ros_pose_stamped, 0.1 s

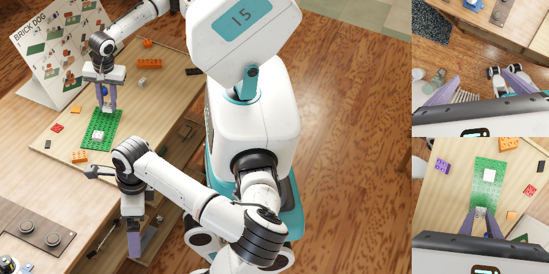R 438 -331 65, -1 -1 -100, 98 -19 0, 30. L 337 283 268, 0 0 -100, 0 -100 0, 128. Base. Camera 300 973 1338, -10 -67 -74, -99 8 7
right_pose: {position: {x: 0.4378, y: -0.3314, z: 0.0646}, orientation: {x: 0.772, y: 0.636, z: -0.004, w: 0.000}}
right_gripper: {position: 0.0304}
left_pose: {position: {x: 0.3371, y: 0.2832, z: 0.2684}, orientation: {x: -1.000, y: 0.000, z: 0.000, w: 0.001}}
left_gripper: {position: 0.1280}
base: {forward: 0.0000, left: 0.0000, turn_left: 0.000}

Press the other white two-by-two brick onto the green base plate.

right_pose: {position: {x: 0.4518, y: -0.2966, z: 0.0556}, orientation: {x: 0.775, y: 0.632, z: 0.002, w: 0.000}}
right_gripper: {position: 0.0000}
left_pose: {position: {x: 0.3371, y: 0.2832, z: 0.2685}, orientation: {x: -1.000, y: 0.000, z: 0.000, w: 0.000}}
